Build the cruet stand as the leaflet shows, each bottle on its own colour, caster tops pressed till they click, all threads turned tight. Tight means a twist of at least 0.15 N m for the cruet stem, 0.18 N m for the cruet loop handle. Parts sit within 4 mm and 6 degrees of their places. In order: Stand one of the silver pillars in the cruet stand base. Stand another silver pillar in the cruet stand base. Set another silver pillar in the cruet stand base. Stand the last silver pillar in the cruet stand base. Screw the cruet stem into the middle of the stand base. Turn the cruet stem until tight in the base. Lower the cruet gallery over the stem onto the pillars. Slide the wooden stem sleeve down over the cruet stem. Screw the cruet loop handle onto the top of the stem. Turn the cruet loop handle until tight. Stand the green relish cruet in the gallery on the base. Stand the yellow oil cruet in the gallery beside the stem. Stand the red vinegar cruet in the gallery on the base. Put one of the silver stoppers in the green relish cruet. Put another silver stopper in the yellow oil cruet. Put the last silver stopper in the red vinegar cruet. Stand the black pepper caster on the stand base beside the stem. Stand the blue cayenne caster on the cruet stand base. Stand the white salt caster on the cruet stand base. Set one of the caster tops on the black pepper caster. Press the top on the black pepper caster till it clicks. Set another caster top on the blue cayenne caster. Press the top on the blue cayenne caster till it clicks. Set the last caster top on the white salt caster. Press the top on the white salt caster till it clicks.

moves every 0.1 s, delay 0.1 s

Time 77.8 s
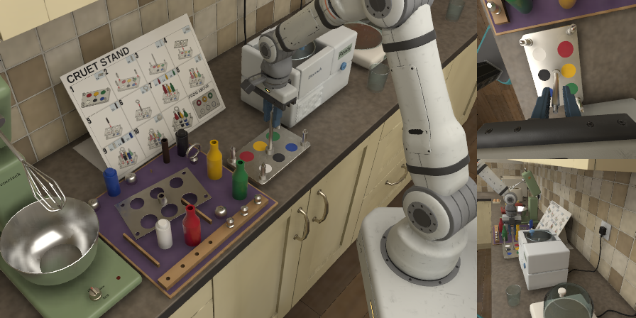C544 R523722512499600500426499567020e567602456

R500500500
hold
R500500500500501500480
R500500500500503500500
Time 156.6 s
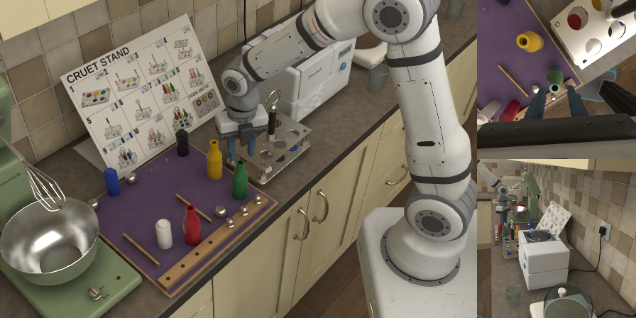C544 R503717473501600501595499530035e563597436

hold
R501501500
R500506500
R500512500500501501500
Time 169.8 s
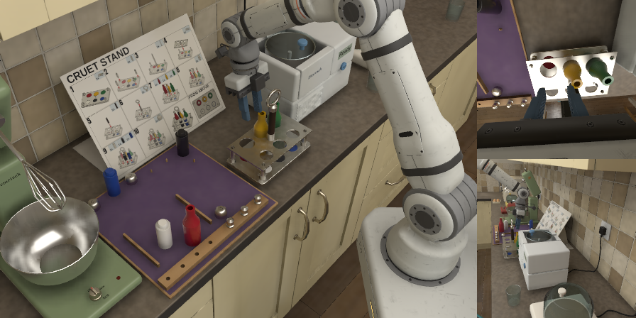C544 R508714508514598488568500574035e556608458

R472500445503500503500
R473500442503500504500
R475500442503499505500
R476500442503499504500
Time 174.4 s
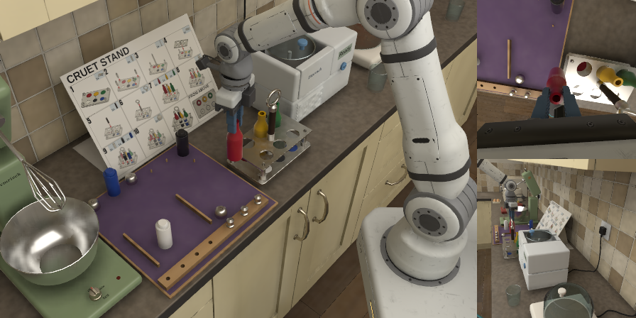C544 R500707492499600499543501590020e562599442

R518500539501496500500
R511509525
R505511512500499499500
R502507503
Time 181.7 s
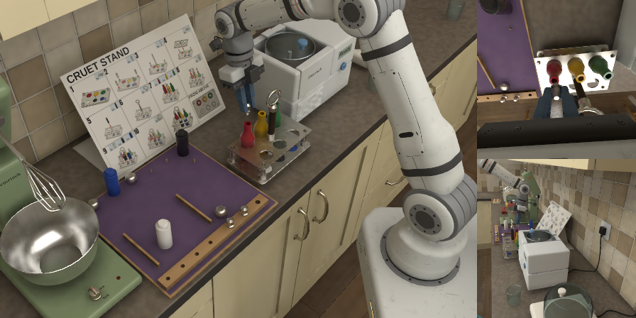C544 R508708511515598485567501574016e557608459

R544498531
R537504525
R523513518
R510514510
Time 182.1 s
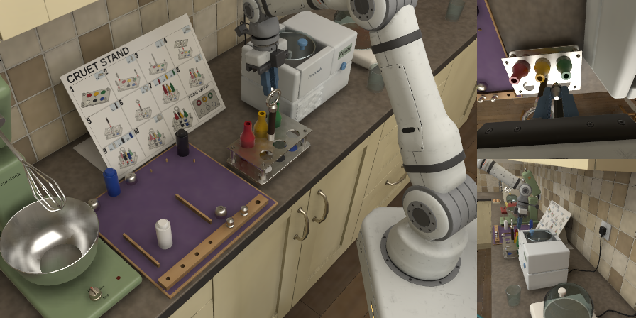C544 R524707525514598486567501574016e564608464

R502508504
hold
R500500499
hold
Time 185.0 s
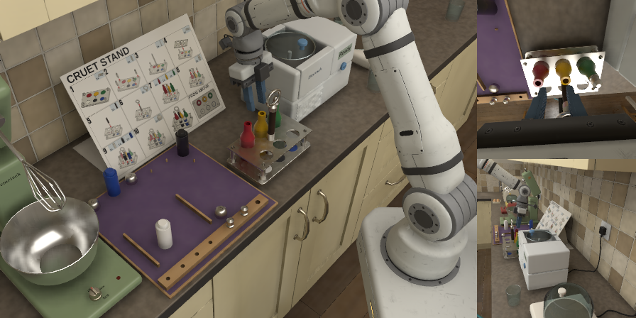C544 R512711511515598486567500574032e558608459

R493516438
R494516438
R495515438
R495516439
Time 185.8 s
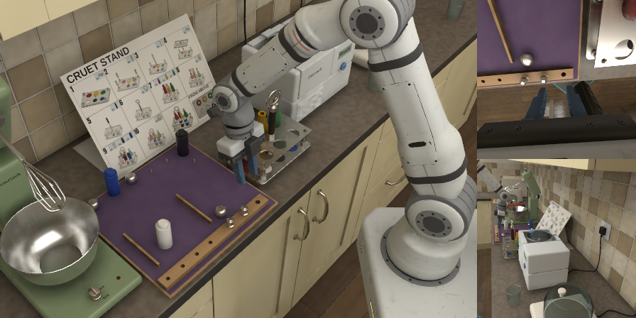C544 R507726462515598487567500574032e555601439

R498525488
R499515496
R500505499500499501500
hold
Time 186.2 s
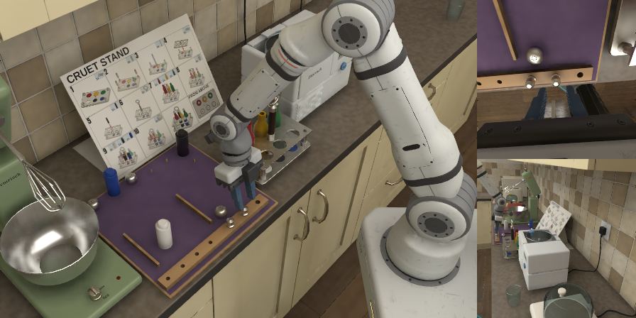C544 R506737454515598486567500574032e548605438

hold
R500506501499501500500
R500512501
R500516500
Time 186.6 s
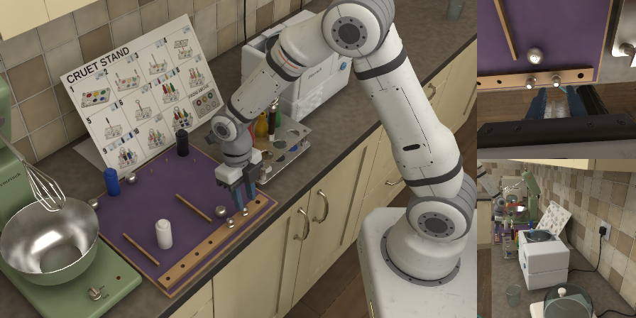C544 R506737454515598486567501574032e548605439

R500516500
R500513500
R500510500
hold
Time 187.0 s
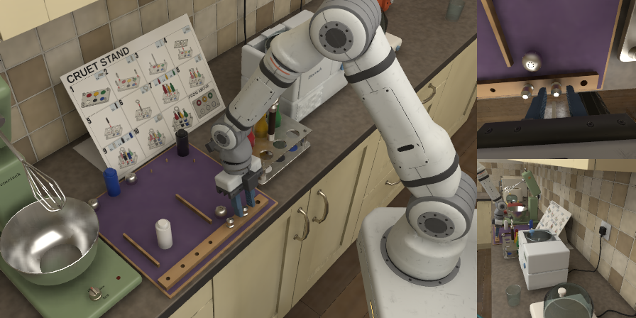C544 R506744455515598485567501574032e544609441

hold
R500500500
hold
R500500500500500500477
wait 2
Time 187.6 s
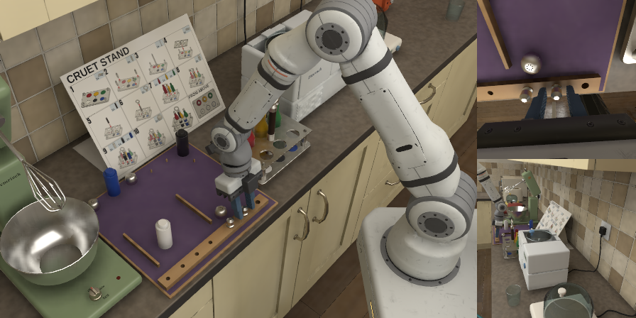C544 R506745454515598485567501574032e543609441

hold
hold
hold
R500498500
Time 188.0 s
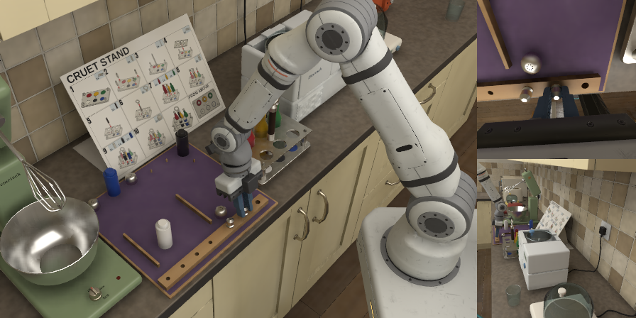C544 R506745454515598485567501574017e543609441

R500489501500500500493
R500478503
R500465512
R500459523
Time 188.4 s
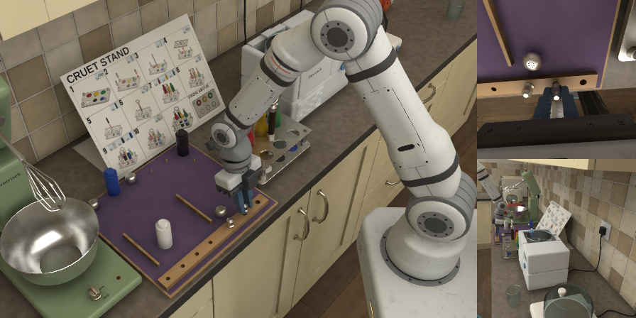C544 R506741455515598485567501574016e546607440

R499459537
R498464548
R497469557
R498473561
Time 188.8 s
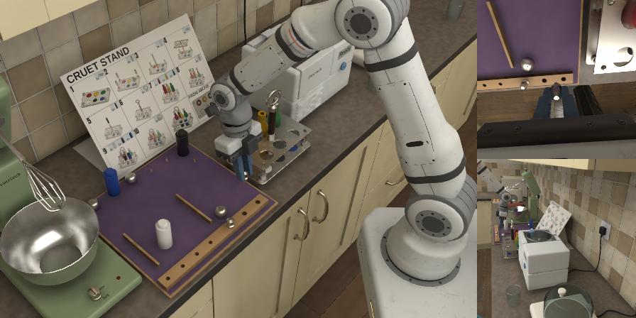C544 R505724469514598485567501574016e554602442

R499475563
R501475562
R507475558501500499500
R514476552
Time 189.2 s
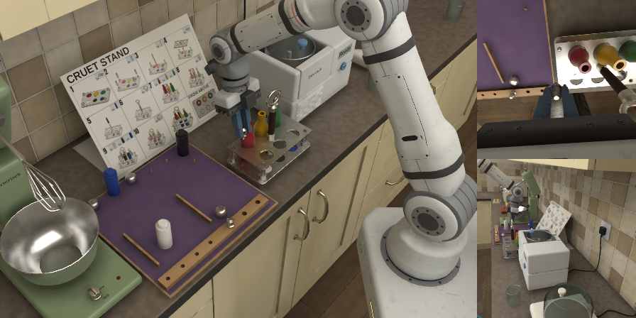C544 R505713495514598485567502574016e556606452

R524483543
R532493534
R526507521
R514517509
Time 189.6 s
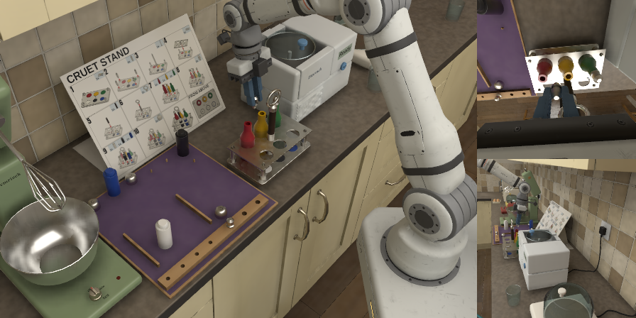C544 R514706514515598486567501574016e560607459

R504515502
hold
hold
hold
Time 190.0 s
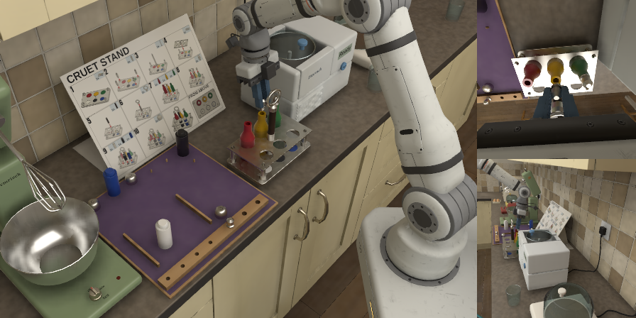C544 R517711517515598486567500574016e560608462

R500505499
R500510499500500501500
R501512500
R501510500
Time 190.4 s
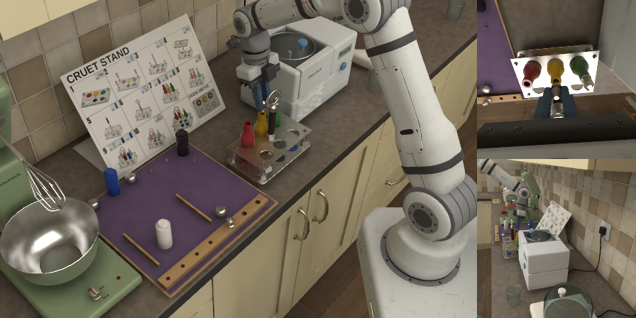C544 R517713516515598486567501574016e560609462

R500509500
R500507500
R500504500
hold
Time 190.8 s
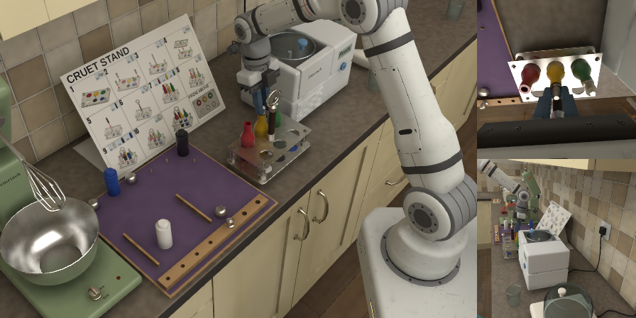C544 R518717516514598486567501574016e559610463

hold
R500500500500500500516
hold
hold
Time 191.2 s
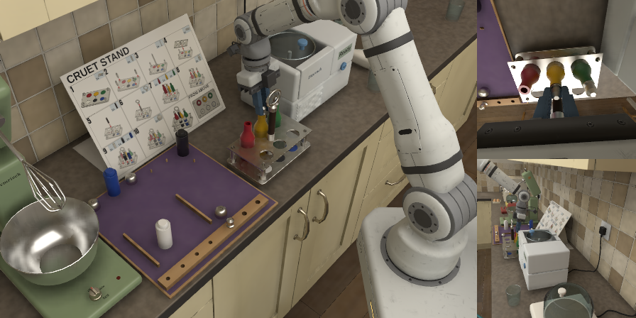C544 R518717516514598486567501574017e559610463

hold
hold
hold
R500493500
R500480500
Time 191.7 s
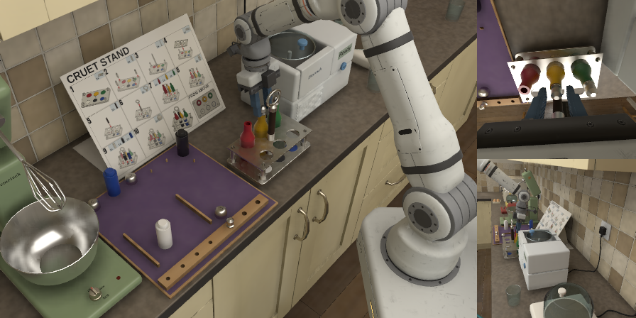C544 R518717516514598486567501574032e559610463

R492475493
R478482482
R467496471
R465511465
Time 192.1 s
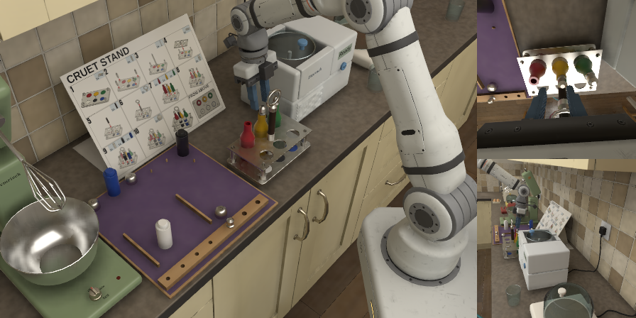C544 R514709513514598486567501574032e559608460

R472520457
R482523448
R490523440
R494523436
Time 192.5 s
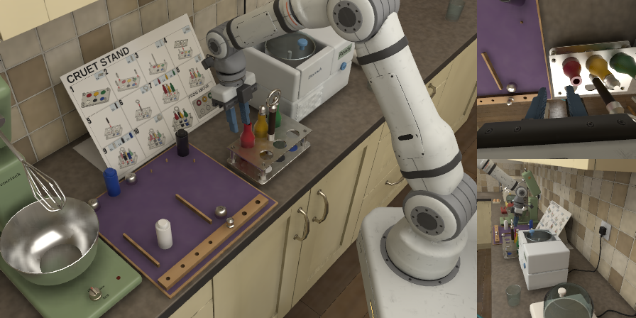C544 R502716495515598486567501574032e553607453

R496522435
R497522435
R496522437
R495522440
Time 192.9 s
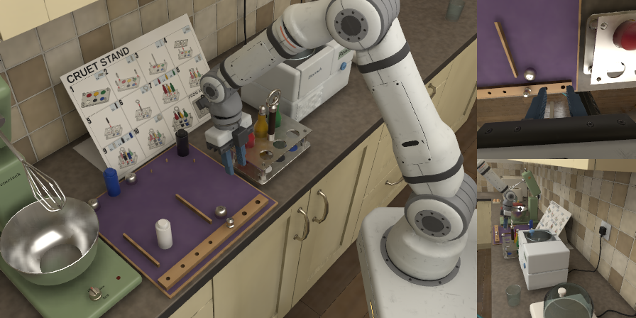C544 R500726468515598486567500574032e551605442

R494521450
R495520465
R496515481
R498507493
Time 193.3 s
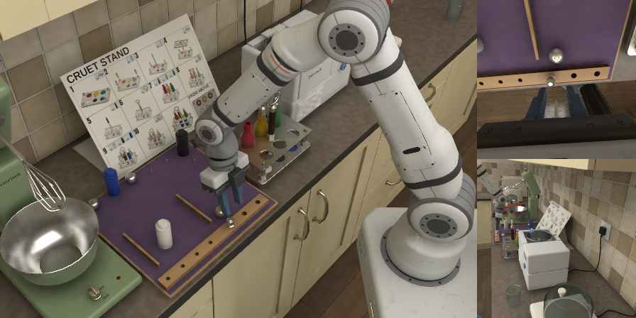C544 R498735447515598486567500574032e546606434

hold
hold
hold
R500500500
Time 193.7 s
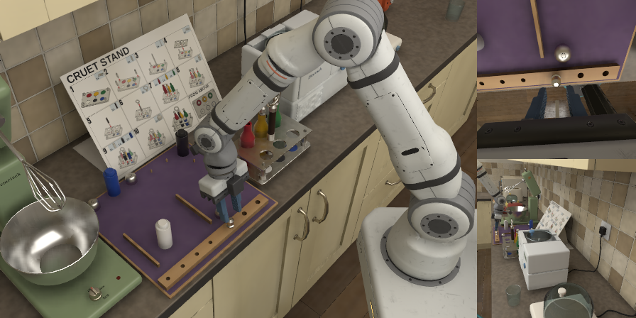C544 R498737445514598486567501574032e544606434

R500503500
R500509500
R500514500
R500516500
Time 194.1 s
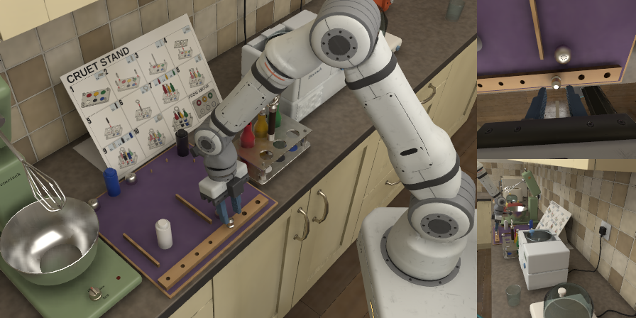C544 R498739445514598486567501574032e543607434

R500515500
R500512500
R500508500
hold
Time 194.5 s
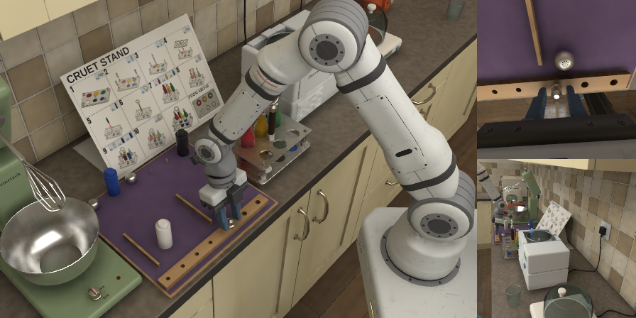C544 R498745445515598486567501574032e539610436

hold
hold
R500500500500500500477
hold
hold
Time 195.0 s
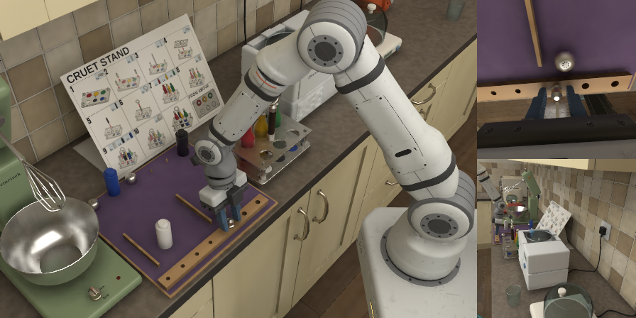C544 R498746445515598486567501574030e539611436

hold
hold
hold
R501494500
R501484501500500500493
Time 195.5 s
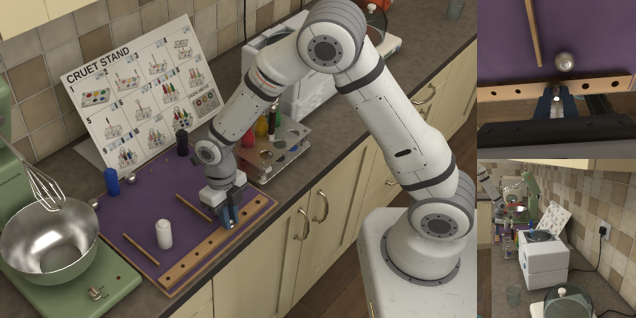C544 R497746445514598486567501574016e539611436

R502473508
R504466521
R506465536
R508468549
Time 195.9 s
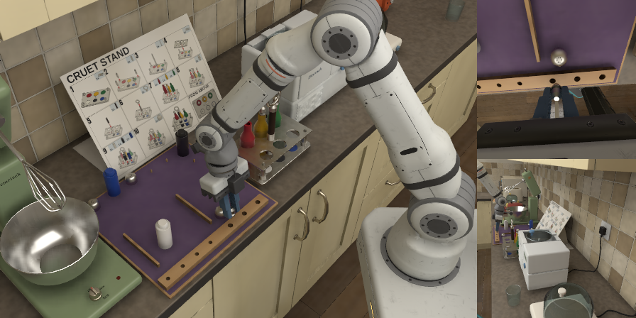C544 R498736449514598486567501574016e545606436

R510472556500500499500
R511474559
R511475560
R511475560
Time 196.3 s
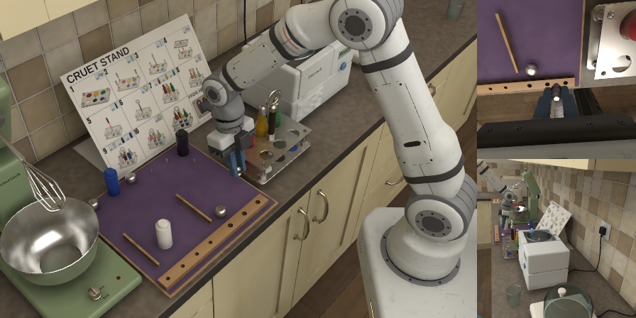C544 R502723471515598485567501574016e553604443

R510476559
R510477556
R509483547
R506492535
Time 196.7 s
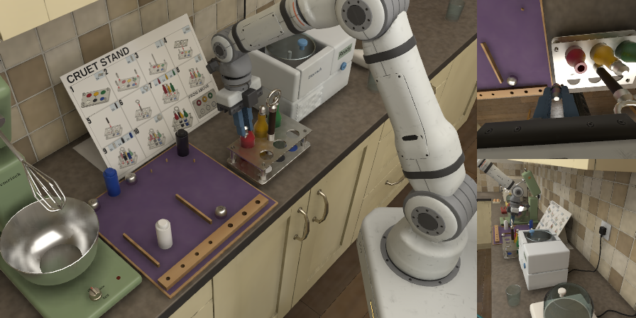C544 R506713496515598485567501574016e556605452

R503499520
R501501508
hold
hold
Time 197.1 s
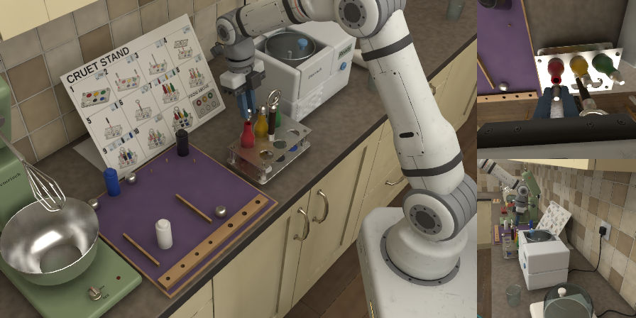C544 R508711506515598486567501574016e557608457

hold
R500505500
R500510499
R500512499501500501500
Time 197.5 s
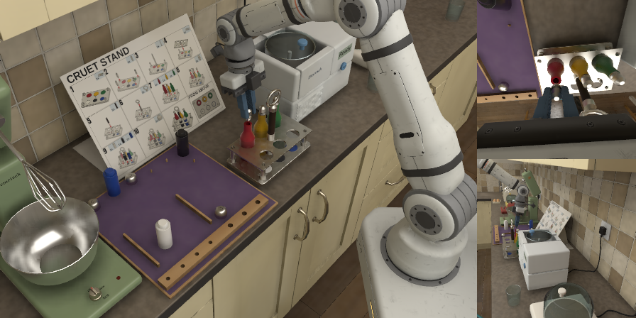C544 R508712506515598486567501574016e556608457

R500511500
R501508500
R501507500
hold
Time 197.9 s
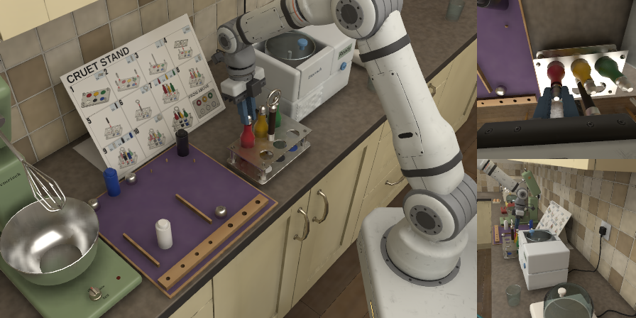C544 R508716506514598487567501574016e555609458

R500501500
hold
hold
R500500500499500500529
hold
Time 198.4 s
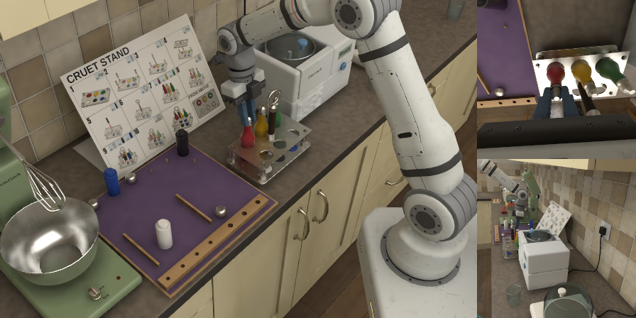C544 R508717506514598487567501574016e555609458

hold
hold
hold
hold
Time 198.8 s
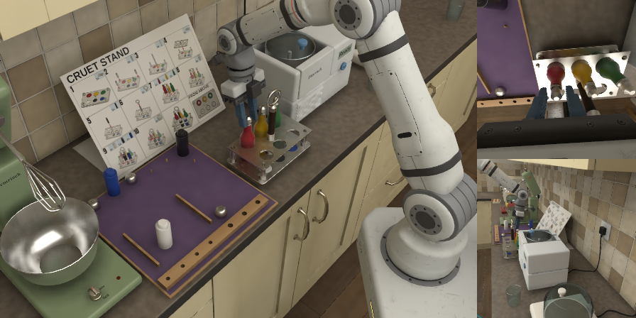C544 R508717506514598486567501574035e555609459

hold
hold
R500493500
R499480500
R486478502503500503500
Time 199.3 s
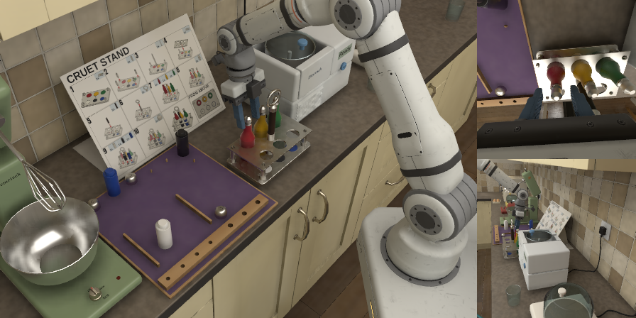C544 R508717506514598486567501574045e555609458

R464491505508500507500
R444508508513500513500
R433519509516500518500
R433521509518500520500
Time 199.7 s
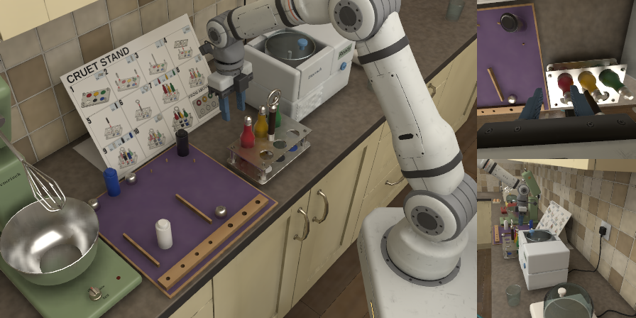C544 R495713508504600496567500574045e553609456

R435522508518500519500
R444521507514499516500
R459520505509499511500
R478515503505500506500
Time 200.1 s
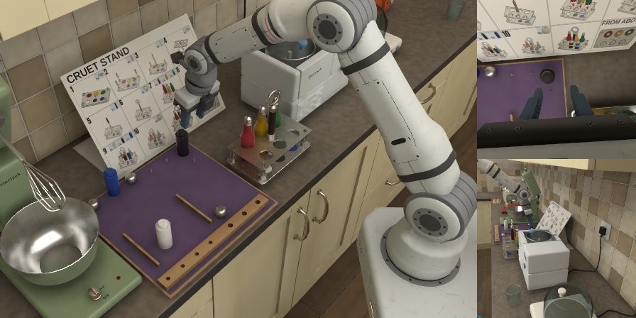C544 R469722511479596518567500574045e544614454

R491507501
hold
hold
R501500501500500501500
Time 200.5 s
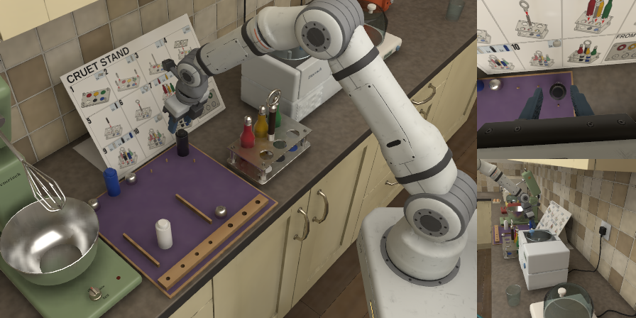C544 R463726511475594523567500574045e541617455

hold
R500500500
R500504500
R501511500
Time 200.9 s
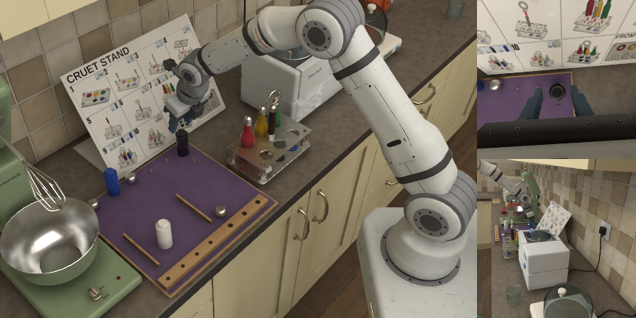C544 R463726512474594523567501574045e541617455

R501517501
R501519500
R500518500
R500514500
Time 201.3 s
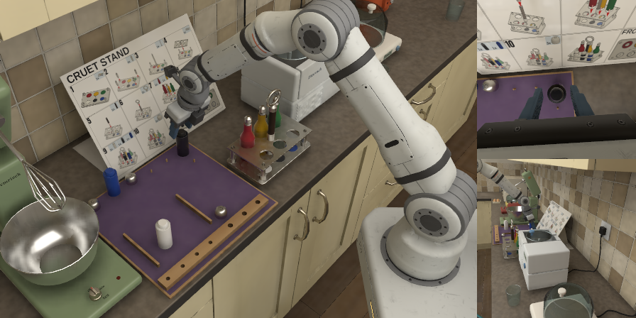C544 R463732512474594523567501574045e539619456

R500509500
hold
hold
R500500500
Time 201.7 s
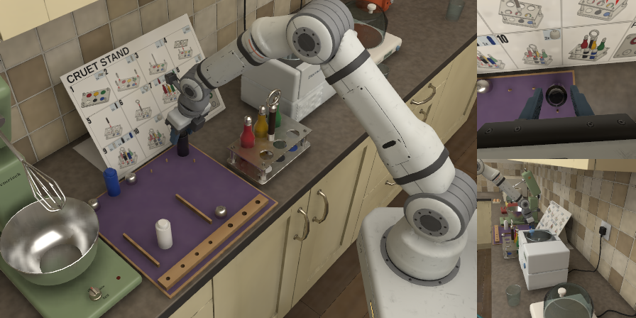C544 R463736512474594523567501574045e537621457

hold
R500500500500500500481
hold
hold
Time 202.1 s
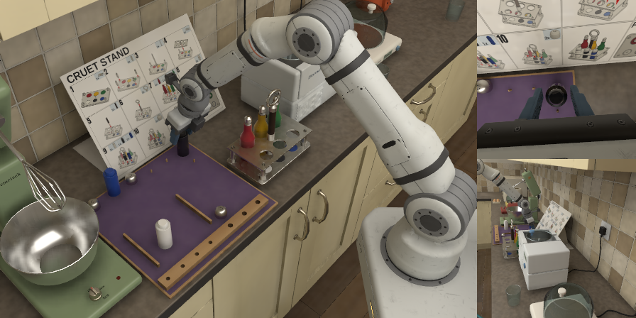C544 R463736512474594523567501574043e537622457

hold
hold
hold
R501494500
R501484499
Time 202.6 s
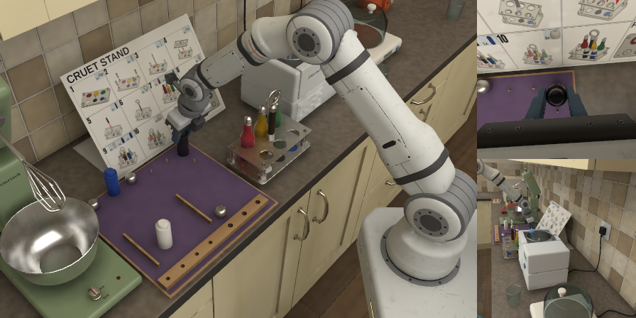C544 R463736512474594523567501574033e537621457

R503469498
R505454495
R510445492
R515445489500498499500
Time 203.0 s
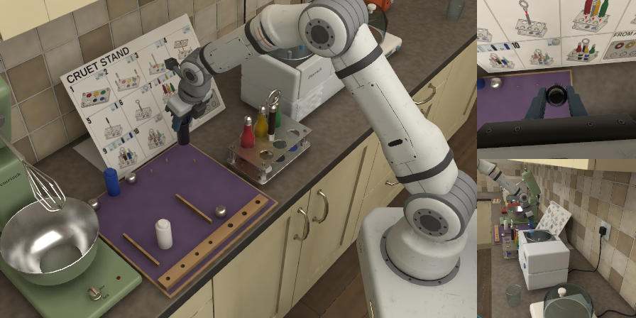C544 R464721510474594523567501574033e542615454

R524453488500496499500
R534463487500495500500
R545475486500495500500
R554485484500494500500
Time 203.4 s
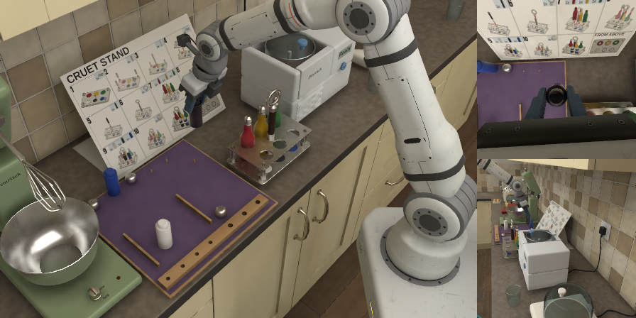C544 R476703505472594521563501578033e555603446

R559495484499493499500
R562502484499493499500
R563506485500492500500
R563508487500492500500
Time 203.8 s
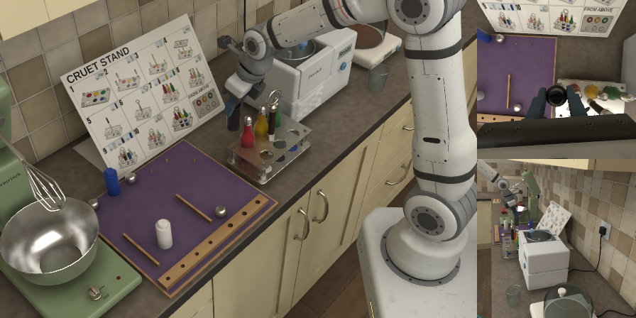C544 R501702499471594518555501584033e573594438

R560509494500491499500
R553510506500491499500
R540517518499492499500
R525527525499493499500
